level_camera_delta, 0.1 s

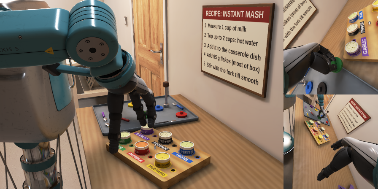R -30 227 472, 0 100 0, 48 0 88, 96, tips 15 -12 123, 21 106 124, 4 106 125. L -6 441 1127, 0 100 0, -98 0 17, 9, tips 15 -34 123, 25 -57 125, 7 -58 124. Base. Camera 530, -1 31 95, 100 5 0

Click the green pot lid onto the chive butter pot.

R500501500t500500500i500500500m500500500 L506483444501496500491t503478491i497512495m499509495
